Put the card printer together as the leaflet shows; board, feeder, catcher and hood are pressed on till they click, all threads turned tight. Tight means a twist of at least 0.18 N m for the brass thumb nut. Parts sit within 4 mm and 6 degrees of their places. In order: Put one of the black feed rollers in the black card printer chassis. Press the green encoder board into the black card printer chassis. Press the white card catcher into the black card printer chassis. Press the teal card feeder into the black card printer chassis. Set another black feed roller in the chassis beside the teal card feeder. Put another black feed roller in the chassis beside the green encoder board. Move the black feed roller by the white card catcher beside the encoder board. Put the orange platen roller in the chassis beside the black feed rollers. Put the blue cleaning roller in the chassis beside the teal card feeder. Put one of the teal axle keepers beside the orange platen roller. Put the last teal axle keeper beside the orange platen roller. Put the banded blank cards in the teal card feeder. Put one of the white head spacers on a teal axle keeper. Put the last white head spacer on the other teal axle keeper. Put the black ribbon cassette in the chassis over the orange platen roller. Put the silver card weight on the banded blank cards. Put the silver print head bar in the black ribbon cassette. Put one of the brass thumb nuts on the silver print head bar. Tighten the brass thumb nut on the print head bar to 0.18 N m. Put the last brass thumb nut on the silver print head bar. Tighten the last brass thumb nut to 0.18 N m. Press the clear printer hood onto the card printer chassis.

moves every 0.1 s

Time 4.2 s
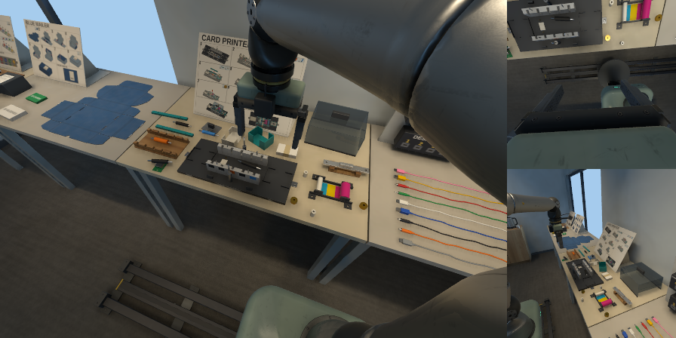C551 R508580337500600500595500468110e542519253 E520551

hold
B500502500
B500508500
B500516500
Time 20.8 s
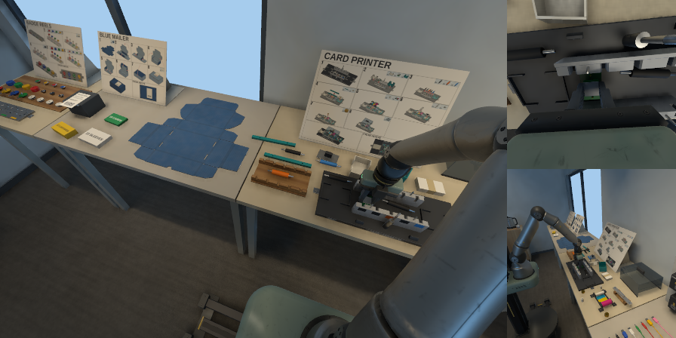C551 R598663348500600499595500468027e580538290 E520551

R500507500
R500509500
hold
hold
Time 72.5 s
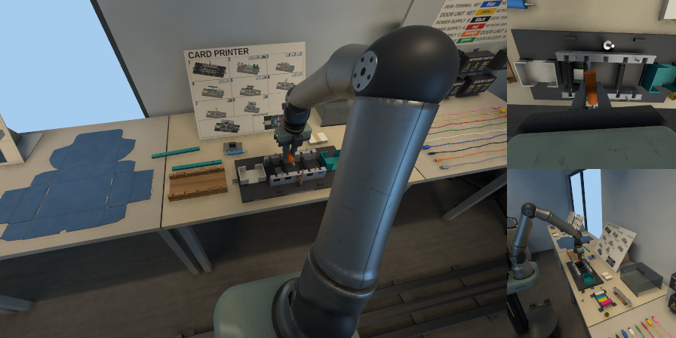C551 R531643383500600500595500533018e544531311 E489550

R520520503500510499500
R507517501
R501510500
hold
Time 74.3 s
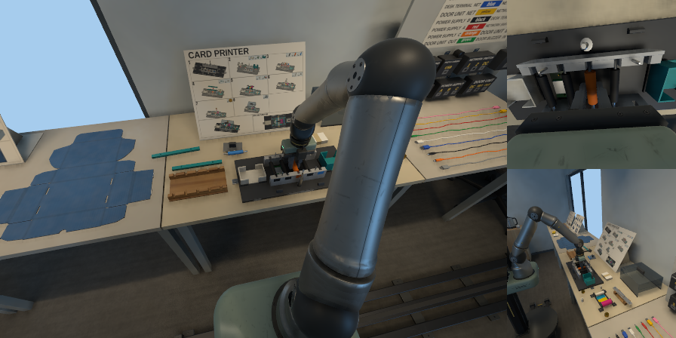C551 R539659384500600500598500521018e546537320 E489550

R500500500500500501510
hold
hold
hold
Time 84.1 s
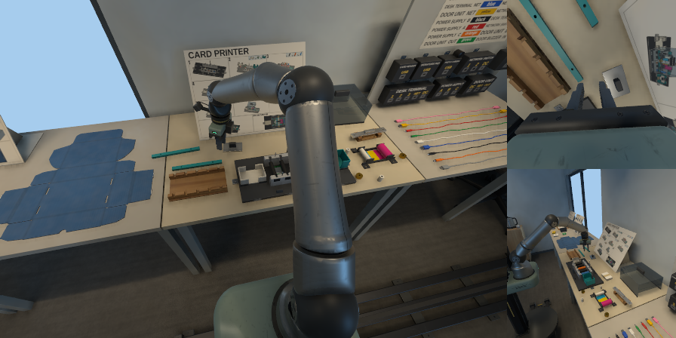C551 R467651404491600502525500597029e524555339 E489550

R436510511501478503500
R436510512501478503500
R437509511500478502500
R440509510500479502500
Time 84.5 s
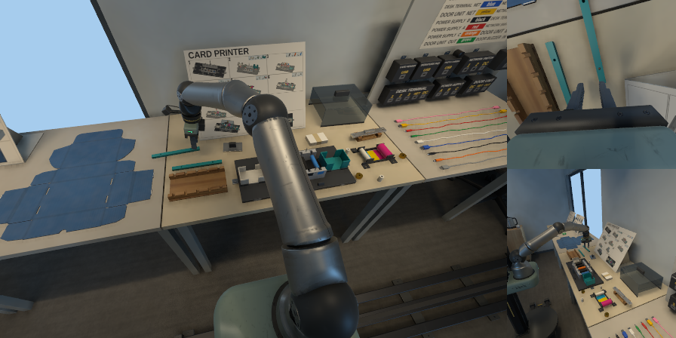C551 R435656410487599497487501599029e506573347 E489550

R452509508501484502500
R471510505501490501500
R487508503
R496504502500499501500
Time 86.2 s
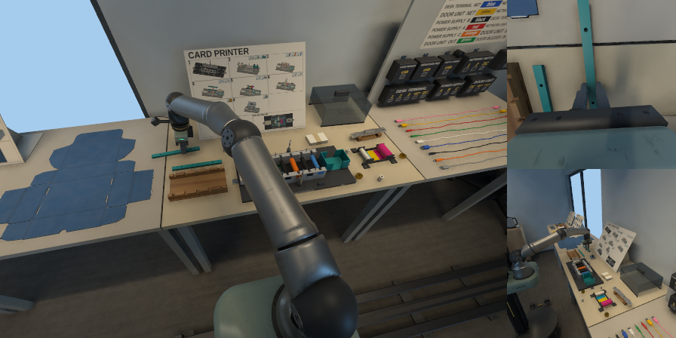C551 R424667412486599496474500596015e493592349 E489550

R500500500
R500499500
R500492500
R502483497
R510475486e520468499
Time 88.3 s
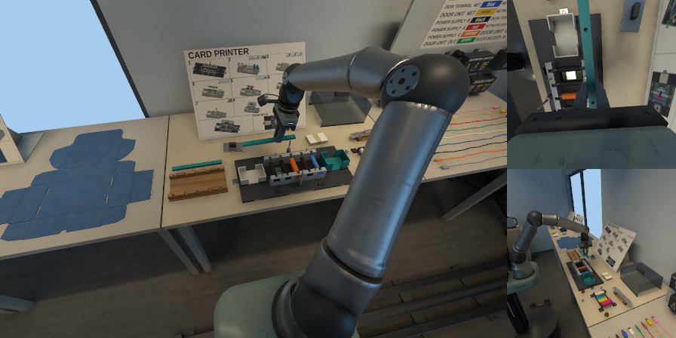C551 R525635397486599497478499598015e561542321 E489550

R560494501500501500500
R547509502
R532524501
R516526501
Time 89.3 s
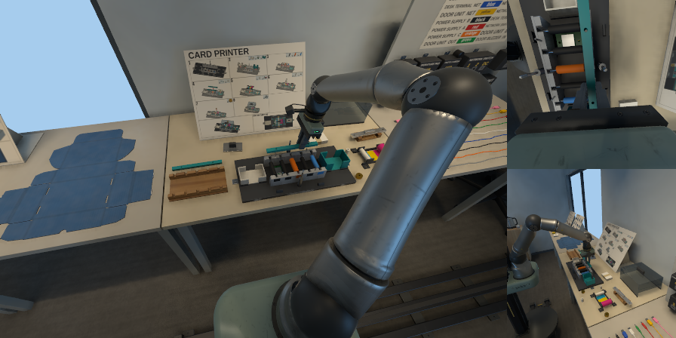C551 R544644398485599497479500598015e571546320 E489550

R500503500
R499506500
R499507500499501500500
R500507500
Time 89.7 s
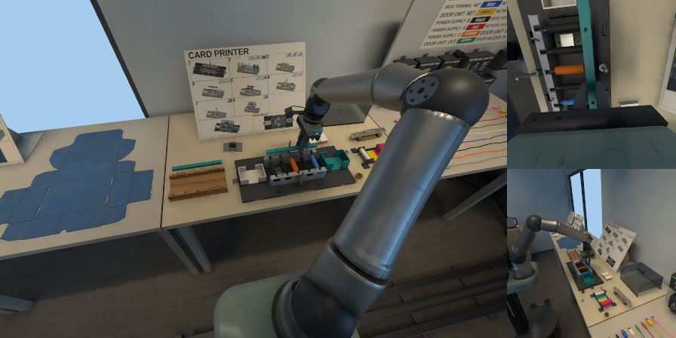C551 R544647398485599497479500598015e571547321 E489550

R500507500500500500500
R500507500
R500508500
R501509500
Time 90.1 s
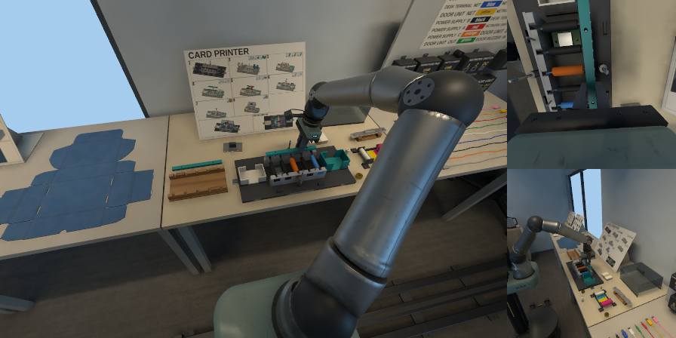C551 R544649398485599497479500598015e571549323 E489550

R501508500
R500506500
R500503500
R500501500
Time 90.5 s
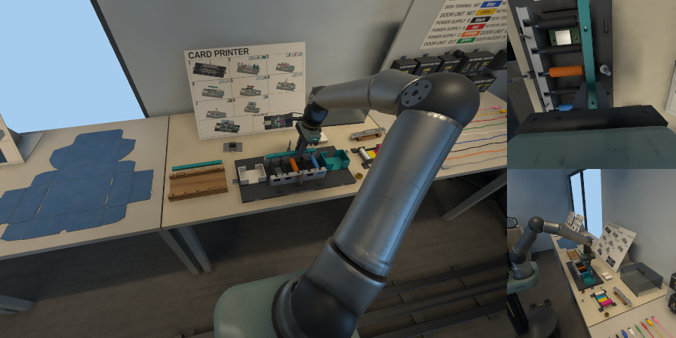C551 R544653398485599497479500598015e572550324 E489550

hold
hold
R500500500500500500510
R500500500500500500509
hold
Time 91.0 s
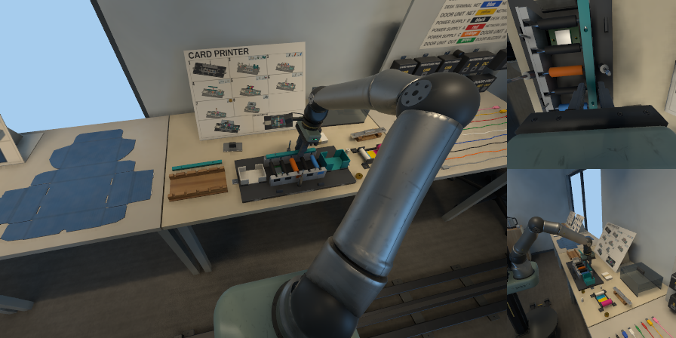C551 R544653398485599497479500598024e572550324 E489550

hold
R500496500
R500488500
R497475500
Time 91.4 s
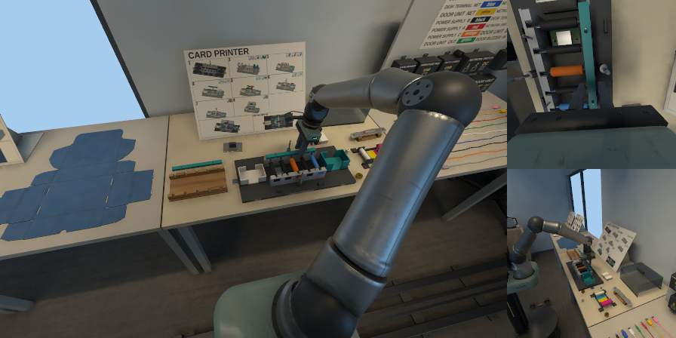C551 R544651398485599497479500598024e571549323 E489550

R493462500
R480461499500500499504
R462472498
R448489497500500498500
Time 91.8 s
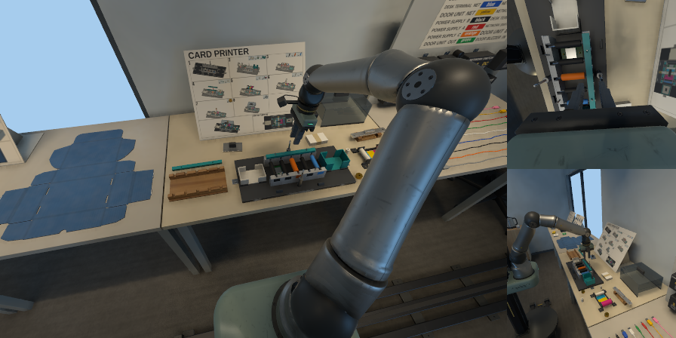C551 R534635397486599497479500598028e565542319 E489550

R443505497500500497500e476499512
R441514497
R442517497501500498500
R441517497501500497500
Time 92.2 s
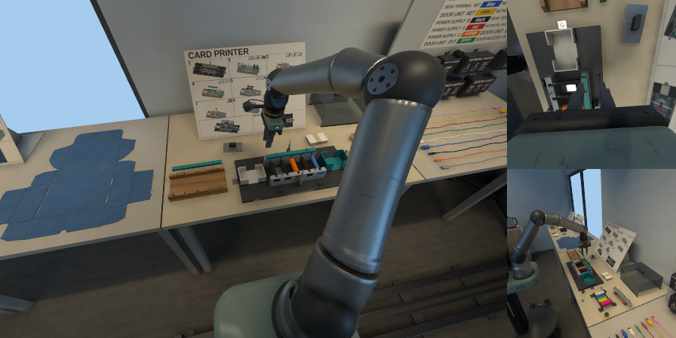C551 R509640396490599498479500598028e553543325 E489550

R441516497
R442516497500500498500
R442516497501500498500
R441516497501500498500
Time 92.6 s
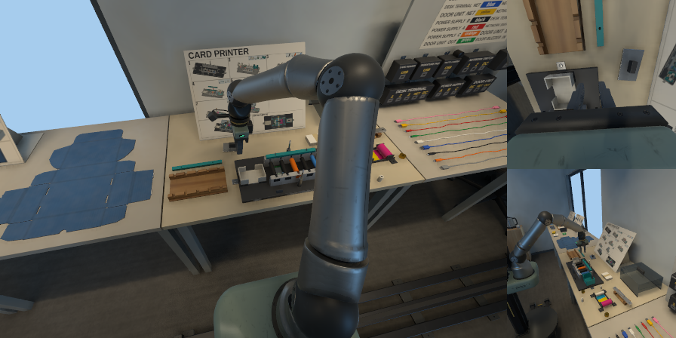C551 R482647394494600498479500598028e538547333 E489550

R443516497501500498500
R442517497501500498500
R442516497501500498500e460523514
R444516497501499498500
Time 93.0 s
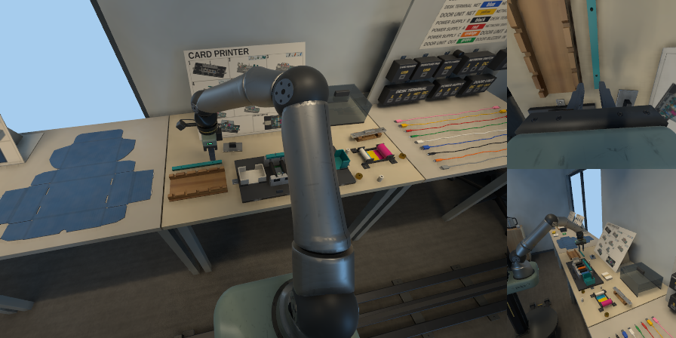C551 R456654392497600499479500598028e519556339 E489550

R448515497501499498500
R458511497
R471508498500500499500
R486504500
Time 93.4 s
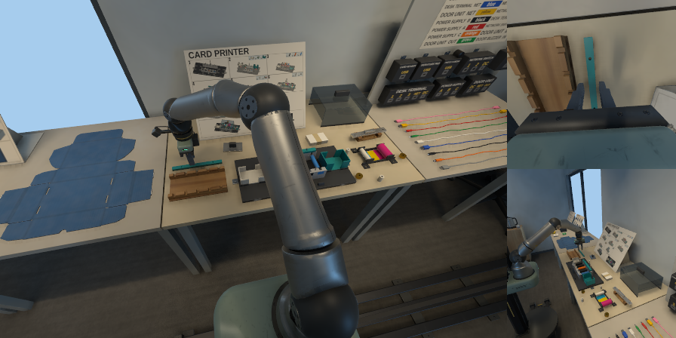C551 R439659391500600500479500598028e505565342 E489550

R494501500
hold
hold
R500504500
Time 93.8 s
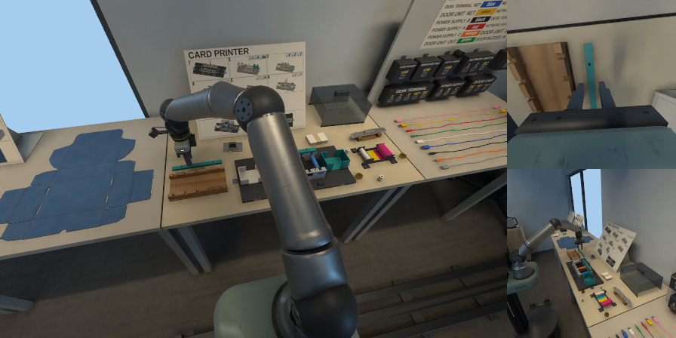C551 R436660391500600499479501598028e504566342 E489550

R500508500
R500513500
R501515500501500500500
R501513500
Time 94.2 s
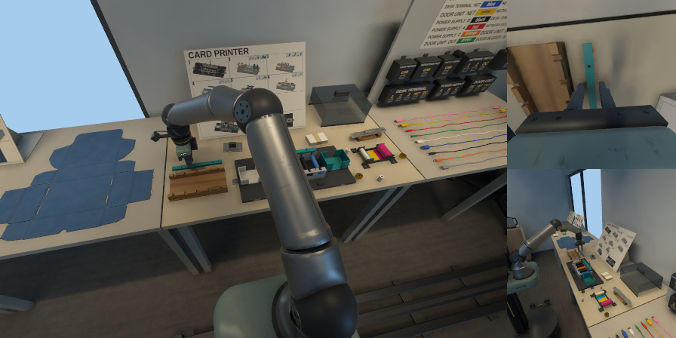C551 R437665391500600500479500598028e503568343 E489550

R500509500
R500505500
R500502500500500500472
hold
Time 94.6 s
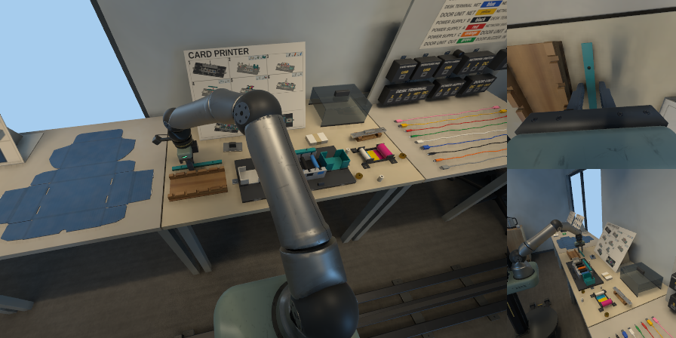C551 R437668391500600500479500598028e502569343 E489550

hold
hold
hold
hold
R500498500
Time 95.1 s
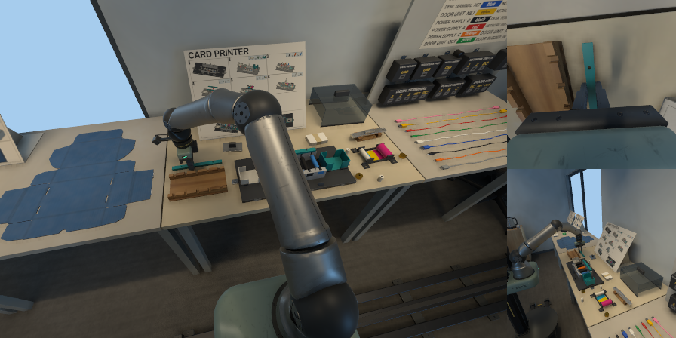C551 R437668391500600500479500598015e502569343 E489550

R500491500
R501482500
R506471499
R515463497
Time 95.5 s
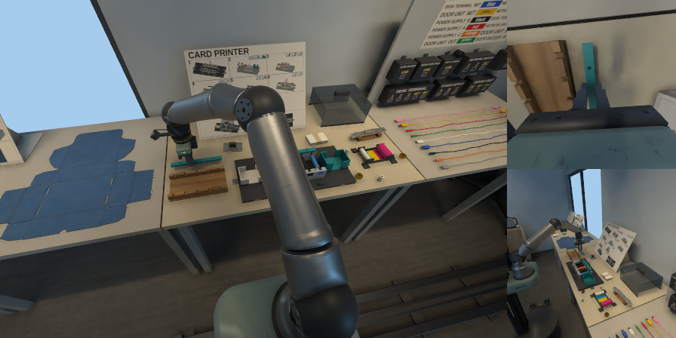C551 R438660390500600500479500598015e504564341 E489550

R532467493
R547477490e538469487
R557486488
R561493488
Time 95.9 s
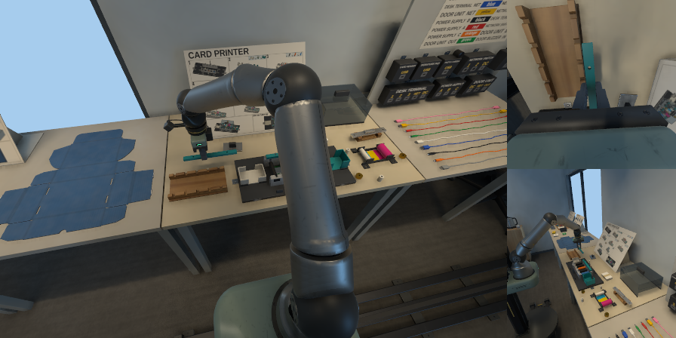C551 R453649388500600501479499598015e520550335 E489550

R561495487
R561495487
R561495487
R562496487
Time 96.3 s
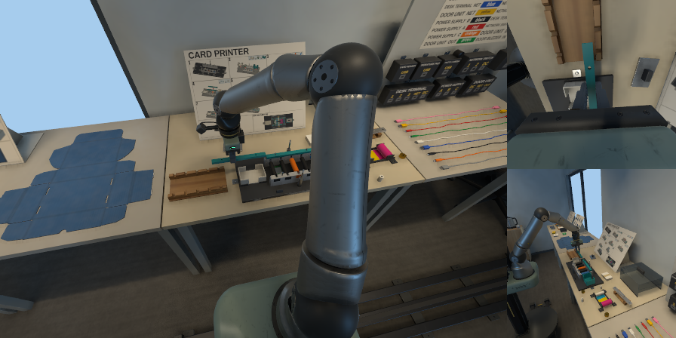C551 R484647382500600501479499598015e536540325 E489550

R561495487
R561495487
R561495488
R561495488e524490474
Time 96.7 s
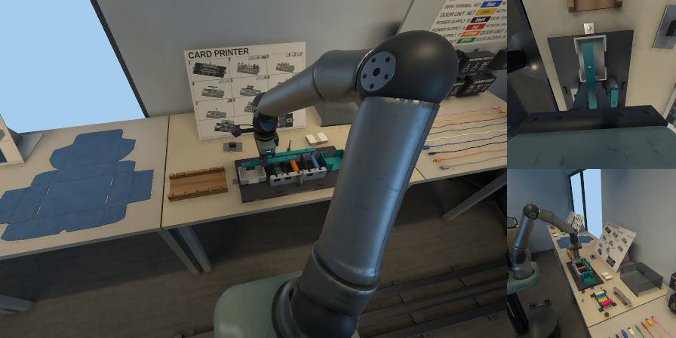C551 R512645376500600501479499598015e547532312 E489550

R558495488
R552497489
R535501492
R519505496
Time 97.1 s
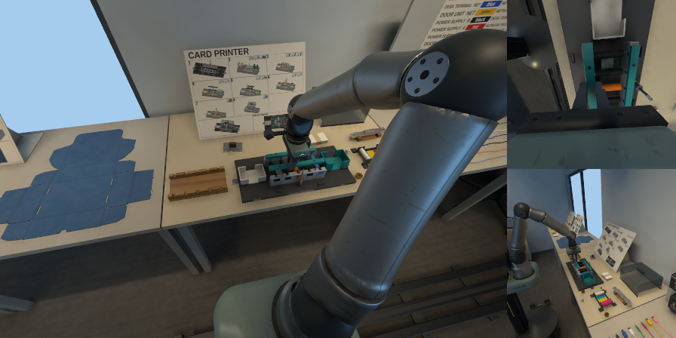C551 R533644372500600500479499598015e555530303 E489550

R508504499
hold
hold
hold
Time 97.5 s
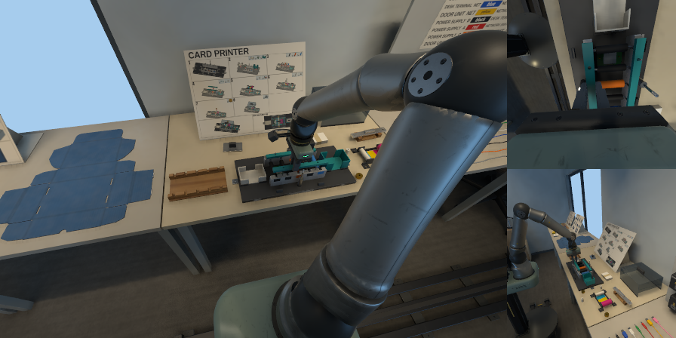C551 R535645372500600500479500598015e556530303 E489550

R500504500
R500507500
R500508500
R500508500
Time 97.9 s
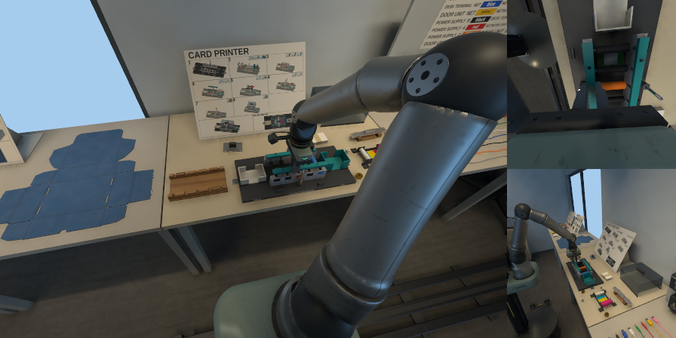C551 R535648372500600500479500598015e556531305 E489550

R500507500
R500507500
R500508500
R500508500
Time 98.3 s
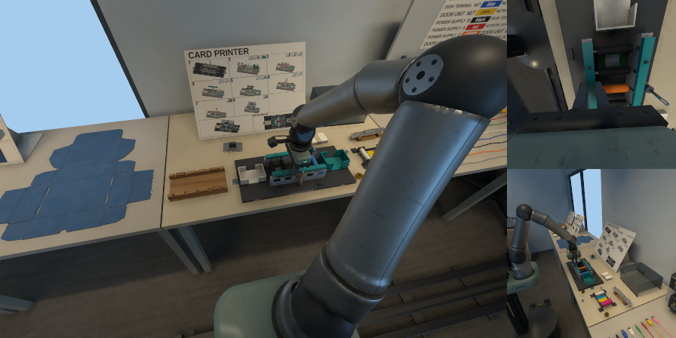C551 R535651372500600500479500598015e557532307 E489550

R500508500
R500507500
hold
hold
hold
R500500500
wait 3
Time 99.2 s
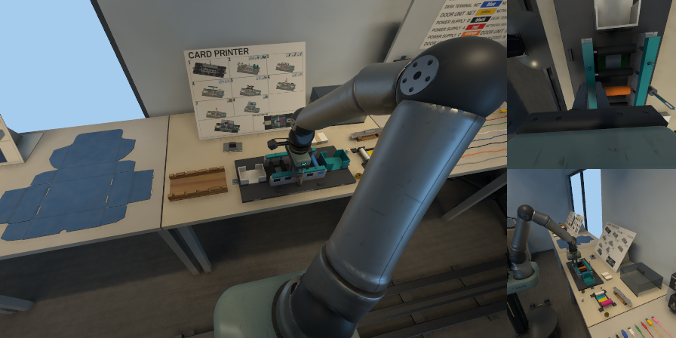C551 R535653372500600500479500598015e557533309 E489550

R500500500500500500510
R500500500500500500509
hold
hold
R500497500
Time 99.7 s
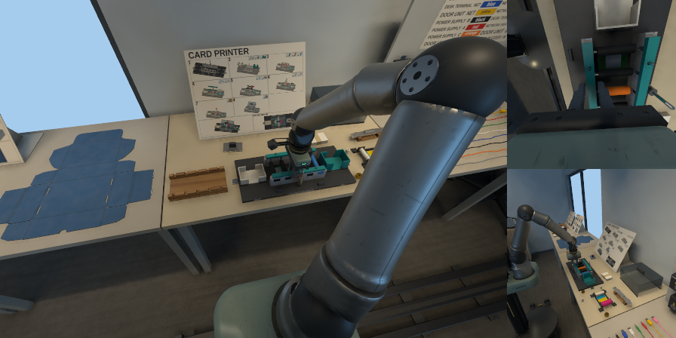C551 R535653371500600500479500598024e557533309 E489550

R500490500
R501477501
R502460503
R507459512
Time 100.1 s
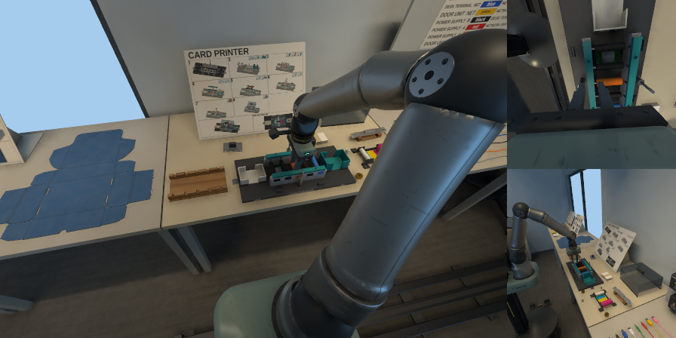C551 R536640373500600501479499598024e555529303 E489550

R519481531499499500500
R529503549499499500540
R532513555500499500540
R532515554500499500540
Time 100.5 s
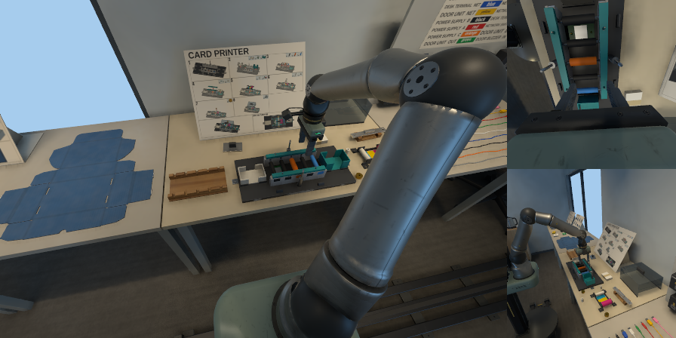C551 R546640391500600500477500597057e562537313 E489550

R532517554500499500511
R533518554
R533517554501499500500
R532518553
